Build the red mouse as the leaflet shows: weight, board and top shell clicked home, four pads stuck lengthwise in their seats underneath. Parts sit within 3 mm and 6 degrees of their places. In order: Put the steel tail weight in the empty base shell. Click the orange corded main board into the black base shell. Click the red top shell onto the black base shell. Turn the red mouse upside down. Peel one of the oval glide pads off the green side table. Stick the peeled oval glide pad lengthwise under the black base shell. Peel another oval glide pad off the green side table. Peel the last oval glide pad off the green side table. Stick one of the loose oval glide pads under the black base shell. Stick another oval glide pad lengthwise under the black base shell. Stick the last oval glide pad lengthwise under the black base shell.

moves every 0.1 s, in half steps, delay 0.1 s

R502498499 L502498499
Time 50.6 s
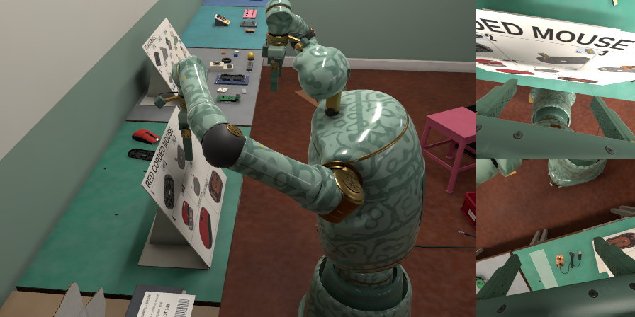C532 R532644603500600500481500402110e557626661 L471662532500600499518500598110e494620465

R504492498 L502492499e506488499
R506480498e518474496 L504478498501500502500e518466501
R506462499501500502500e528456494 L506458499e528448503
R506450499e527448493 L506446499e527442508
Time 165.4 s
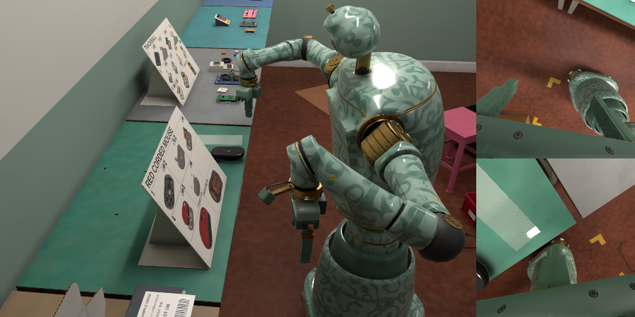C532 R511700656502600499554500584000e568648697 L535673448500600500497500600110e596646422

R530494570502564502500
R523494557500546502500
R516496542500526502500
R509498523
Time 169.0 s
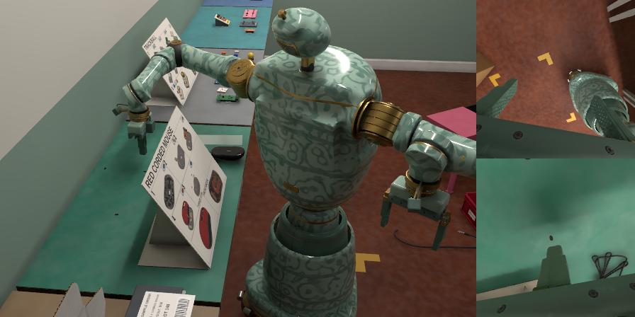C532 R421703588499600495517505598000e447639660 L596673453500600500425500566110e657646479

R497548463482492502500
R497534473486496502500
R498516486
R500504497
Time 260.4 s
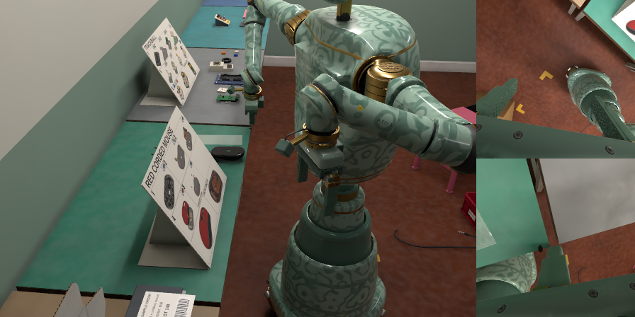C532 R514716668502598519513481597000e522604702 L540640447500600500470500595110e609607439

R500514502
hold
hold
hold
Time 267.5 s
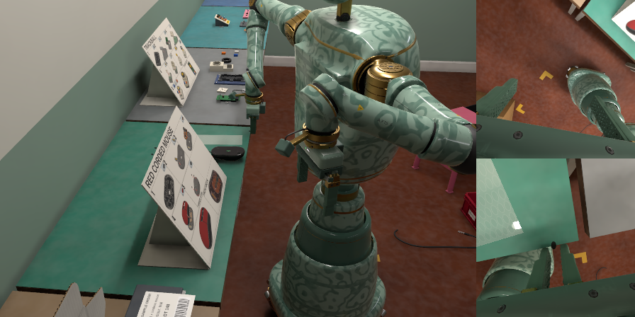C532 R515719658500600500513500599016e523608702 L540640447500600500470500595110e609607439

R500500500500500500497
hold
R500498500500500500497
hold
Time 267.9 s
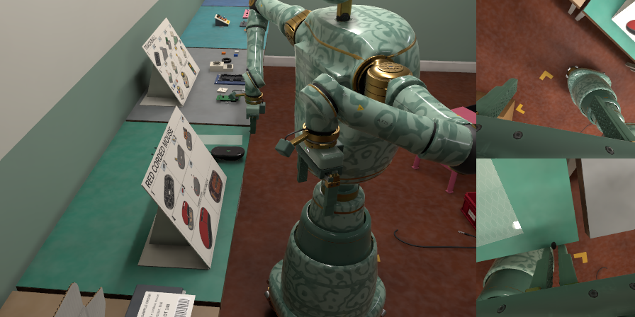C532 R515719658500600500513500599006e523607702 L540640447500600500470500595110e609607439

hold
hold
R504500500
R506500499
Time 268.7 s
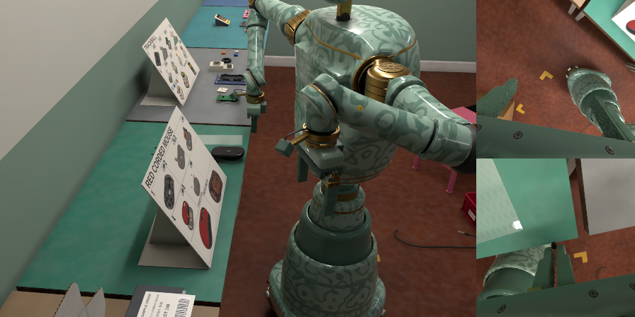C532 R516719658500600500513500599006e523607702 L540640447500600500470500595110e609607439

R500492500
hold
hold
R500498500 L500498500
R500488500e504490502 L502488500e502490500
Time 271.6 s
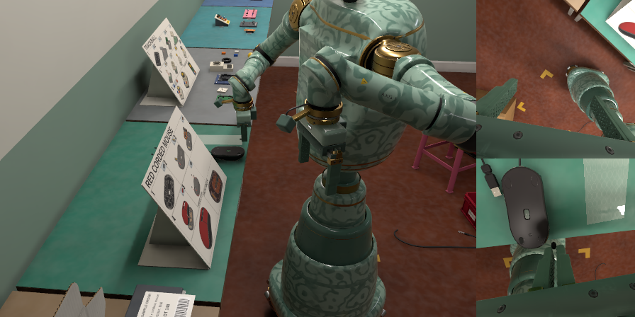C532 R505703612505600504498496600006e526649681 L540628447500600500470500595110e608595439

R497514486
hold
R502500500
hold
hold
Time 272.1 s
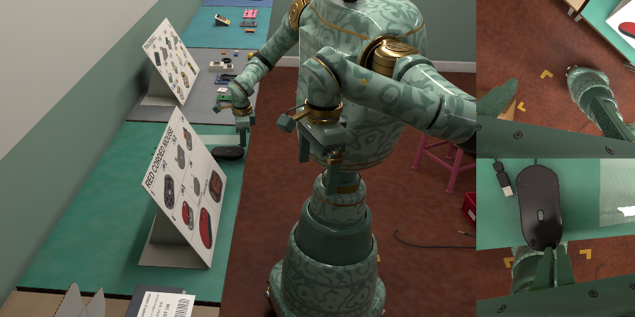C532 R505705609504600504497496600006e525653676 L540628447500600500470500595110e608595439

hold
R500500502
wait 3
R500502500500504496500
R500506500500506494500
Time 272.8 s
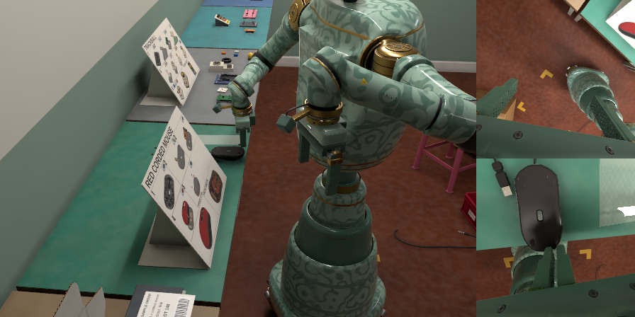C532 R505706609505600504497496600006e525653677 L540628447500600500470500595110e608595439

R502510500500506494500
R502510500
hold
hold
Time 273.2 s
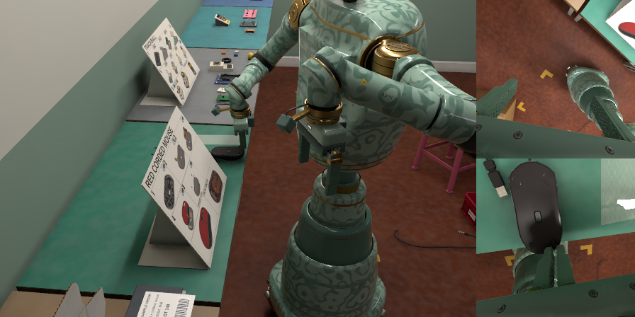C532 R505708609508600505500495600006e524653676 L540628447500600500470500595110e608595439

hold
R500500500
R500500498
hold
R500500500500500500510
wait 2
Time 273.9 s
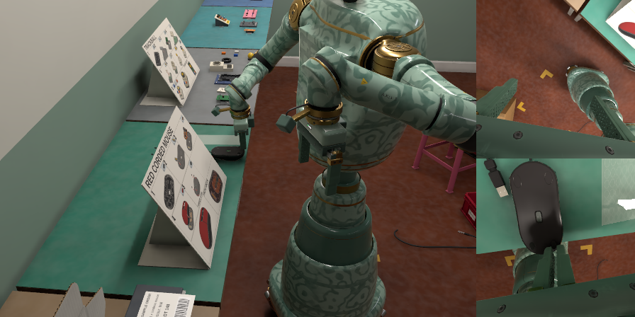C532 R505708608508600505500495600011e524654675 L540628447500600500470500595110e608595439

hold
R500496500
R500486500
R500476500
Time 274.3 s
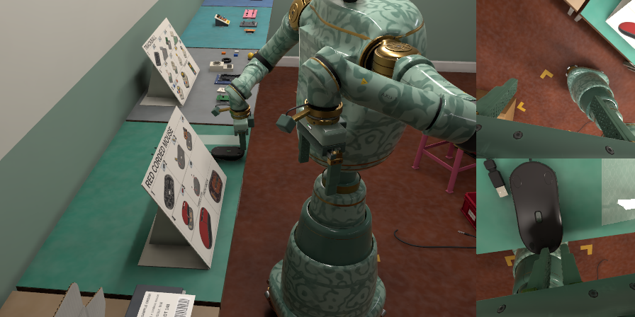C532 R505707608508600504500495600016e524654676 L540628447500600500470500595110e608595439

R500482500
hold
hold
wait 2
R498498500500514502500e506504499
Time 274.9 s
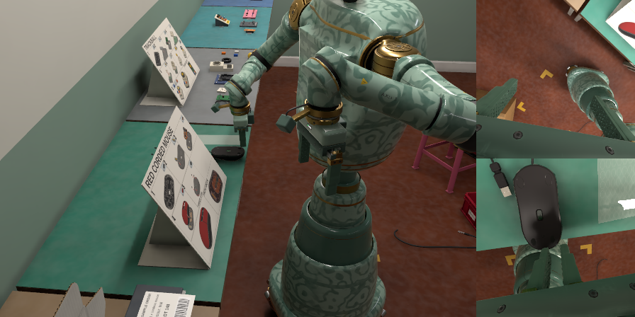C532 R505704608508600505500495600016e523652676 L540628447500600500470500595110e608595439

R496498500500530506495
R492498497499550510500
R488498499499566512500
R486500499499574514500e516508501
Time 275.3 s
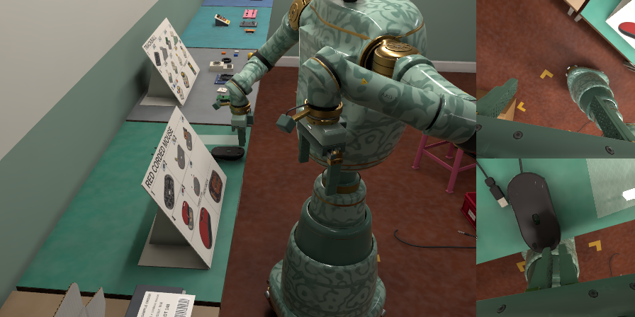C532 R504704608505600503522496597011e524653676 L540628447500600500470500595110e608595439

R486502497499576514496e518512498
R486502497497576514500e516512495
R486502499499576516495e517514493
R488504501499578516500e517516489
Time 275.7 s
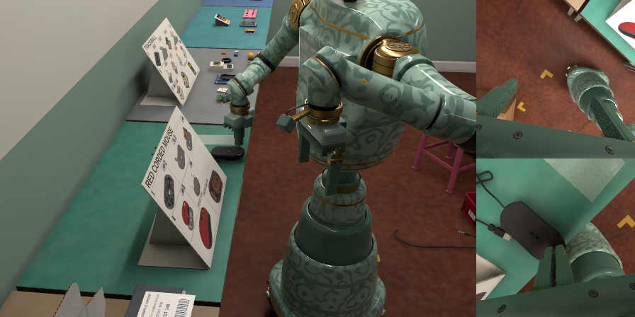C532 R500704608497600501571502570004e527655676 L540628447500600500470500595110e608595439

R488504501499576514500e517518487
R488504501497576514500e520522482
R488504501499572514500
R492504501499558512500
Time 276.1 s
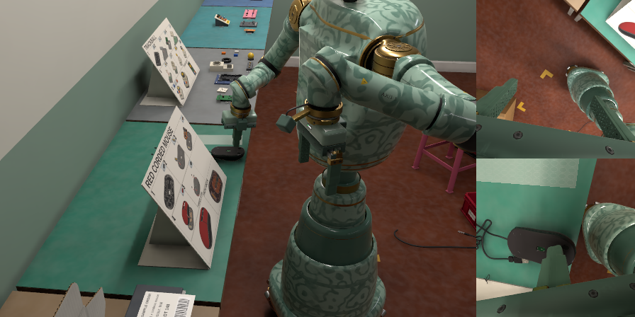C532 R498705607489599504596510526000e531659673 L540628447500600500470500595110e608595439

R496504502499538508500
R498502500500520504500
hold
hold
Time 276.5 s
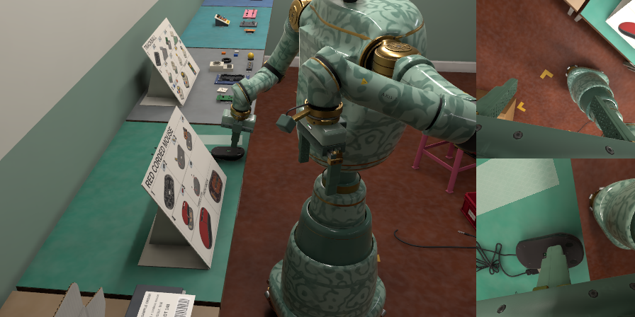C532 R496706608484598508598517488000e534662670 L540628447500600500470500595110e608595439

hold
R502504500492500501500
R502508498486500505500
R502508500
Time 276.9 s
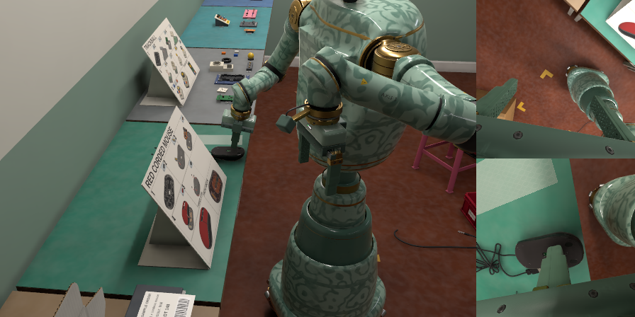C532 R496707607484599505598517487000e534661671 L540628447500600500470500595110e608595439

R500506500
R500504500
hold
R502500500
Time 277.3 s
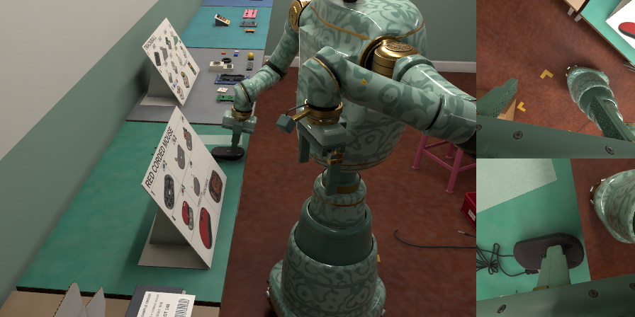C532 R496708607482598502597518486000e536660673 L540628447500600500470500595110e608595439

R502502500
hold
hold
hold
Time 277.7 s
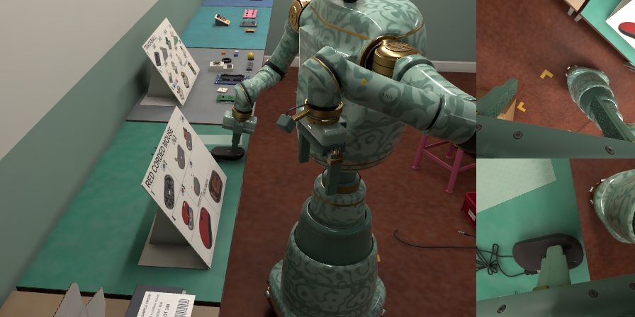C532 R497708607482598502597518486000e536660673 L540628447500600500470500595110e608595439

R500500500498492500500
R502500498498486500500
R502500498500484500500
R502500498500486500500
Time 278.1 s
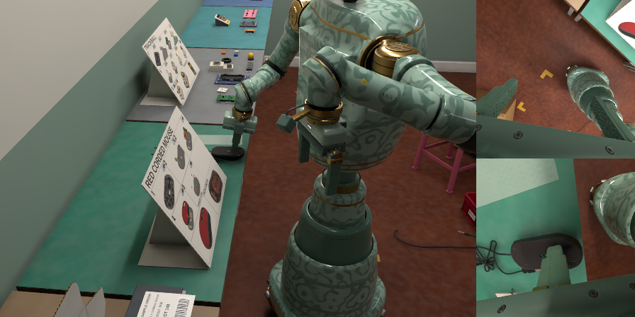C532 R497709607482598500598518493000e536660674 L540628447500600500470500595110e608595439

R502500498498490500500
hold
hold
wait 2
R502500502
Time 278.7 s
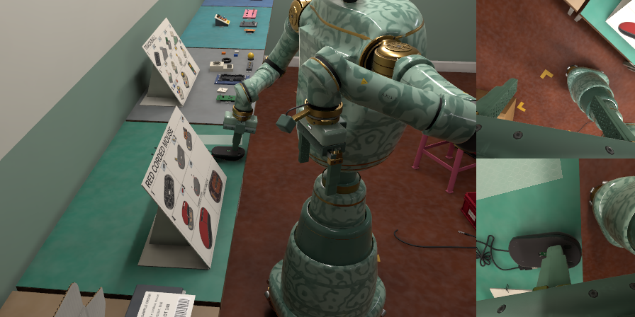C532 R497709607482598499598518499000e535659676 L540628447500600500470500595110e608595439

R504500500
R504498500
hold
R502500500
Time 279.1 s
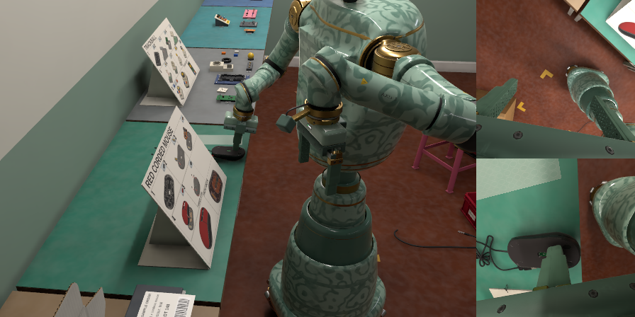C532 R498708607482598498598518499000e535659676 L540628447500600500470500595110e608595439

R504500500
hold
hold
hold
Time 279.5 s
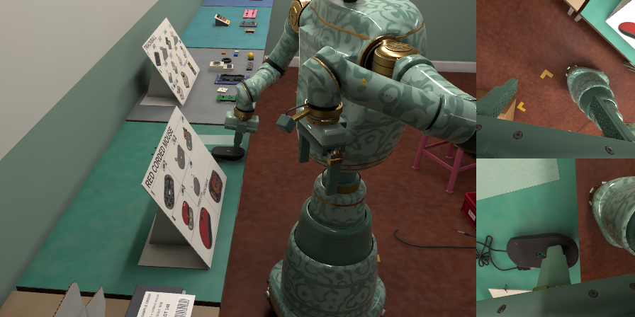C532 R498708607482598498598518499000e536659676 L540628447500600500470500595110e608595439

hold
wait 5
R500498500
R498498500
R496498502
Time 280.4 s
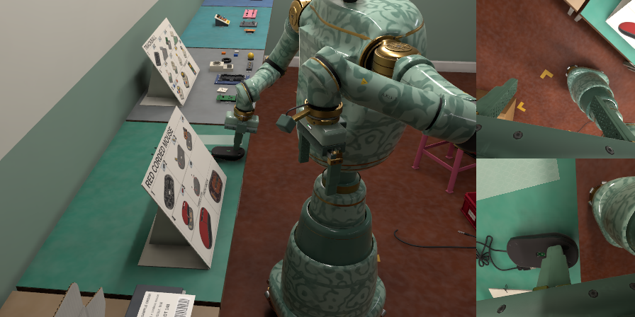C532 R498708607482598499598518499000e536658676 L540628447500600500470500595110e608595439

R496498502
R498494500
R496490500
R496488500
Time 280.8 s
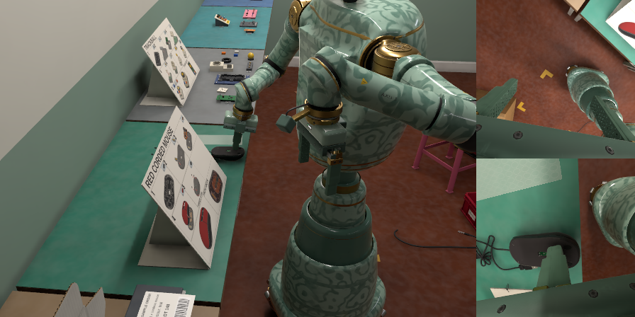C532 R497708607482598499598518499000e535658676 L540628447500600500470500595110e608595439

R498490502
hold
hold
R500500500
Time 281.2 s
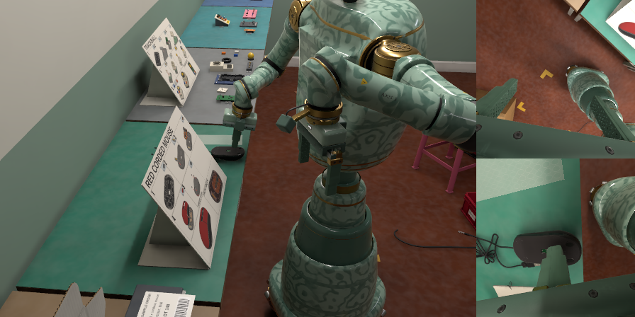C532 R497706607482598499598518499000e534658676 L540628447500600500470500595110e608595439

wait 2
R498498500500496494500
R496494498503490490514
R494494498503484484500
R490498497504478476539
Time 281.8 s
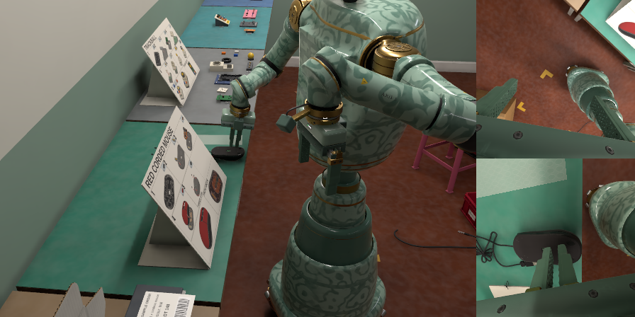C532 R496705607487599499599513504014e532658675 L540628447500600500470500595110e608595439

R488500499504476474500
R486500497504478476538
R482502497503484482500
R482504497e486504481
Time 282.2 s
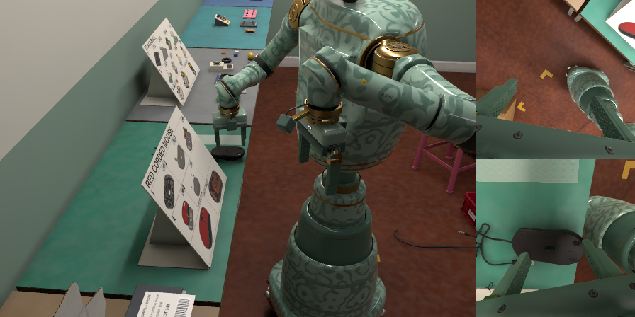C532 R493705606505600502598495521082e524656672 L540628447500600500470500595110e608595439

R490510497500498498500e503508486
R496516500e509508493
R500516502
R500512502
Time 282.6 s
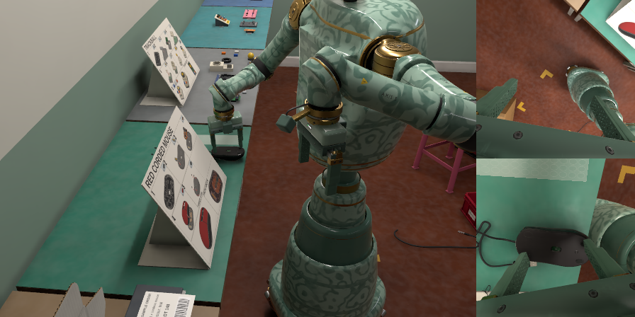C532 R491707606507600502597492523082e523657669 L540628447500600500470500595110e608595439

R500510500
R500510500
R500512500
R500516500
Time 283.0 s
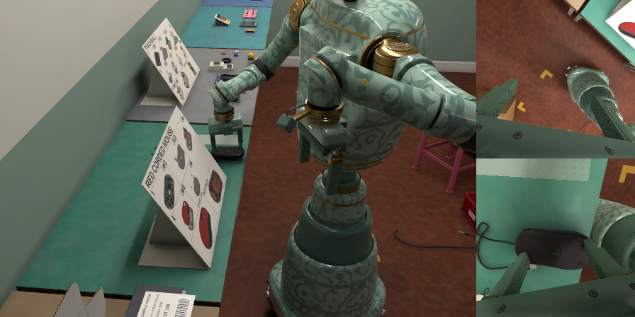C532 R491709606507600502597493523082e524658668 L540627447500600500470500595110e608595439

hold
hold
R502512500
R502506500
R502502500
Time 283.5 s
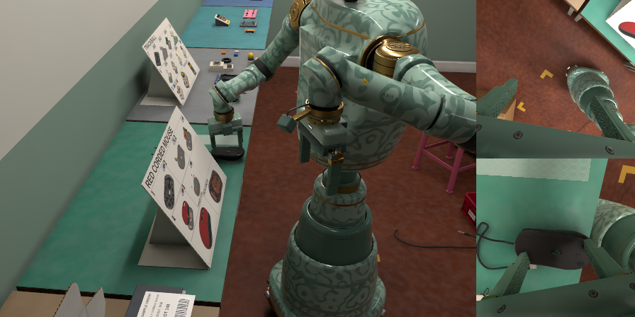C532 R491709606507600502597492523082e524658668 L540628447500600500470500595110e608595439

R500496500
R500486500
R500474500
R502470500
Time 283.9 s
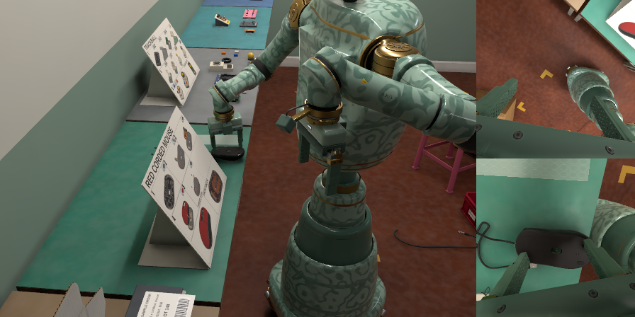C532 R491708606507600502597492523082e523657669 L540628447500600500470500595110e608595439

R502474500
R500484500
hold
hold
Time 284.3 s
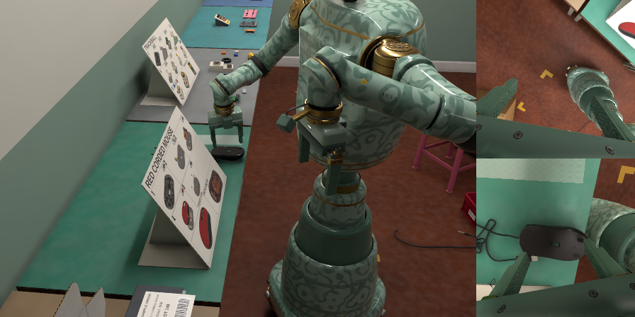C532 R491703606507600502597493523082e520655670 L540628447500600500470500595110e608595439

R482494504500502502500
R457490510500504506482e494498498
R428492520497506510500e492498495
R405496526497508512474e489498493
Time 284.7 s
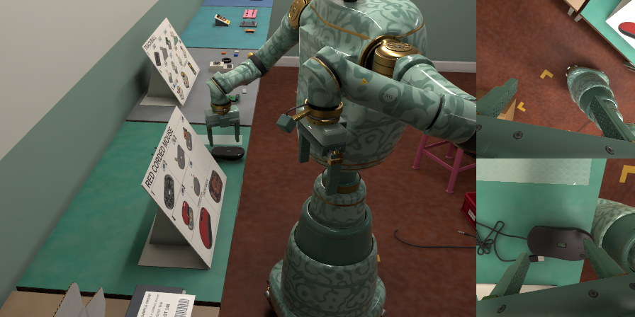C532 R487702607505600502598495522067e520655670 L540627447500600500470500595110e608595439

R393496531499508514500e483496489
R389498533499508516477e479496484
R391498531499510516500e478496480
R391496531499510516482e474494478
